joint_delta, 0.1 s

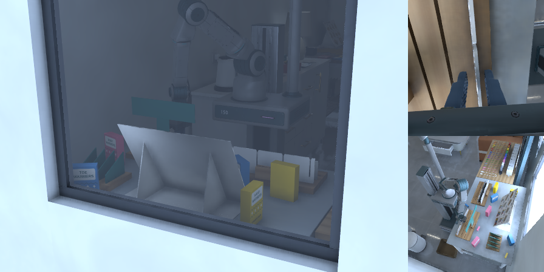R joints 21 48 -24 137 98 18 -44, 294 -219 834, 0 0 -100, -100 2 0, 24. Torso joints 612. Base. Camera 2128 885 1507, -84 -45 -29, -47 88 -1

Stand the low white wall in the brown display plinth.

R499500499501504501496476 B500500500
